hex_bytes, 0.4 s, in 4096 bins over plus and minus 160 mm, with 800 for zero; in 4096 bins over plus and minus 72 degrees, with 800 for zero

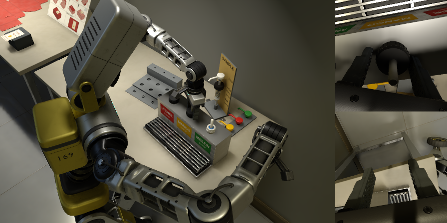R 273 818 505, 0 100 0, -76 0 -65, 50. L 100 893 866, 0 100 0, -30 0 95, 54. Base. Camera 1062, 0 72 70, 100 0 0

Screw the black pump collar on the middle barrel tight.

8008008008008008008CA7FF8037FA7FD8002E082E800800800
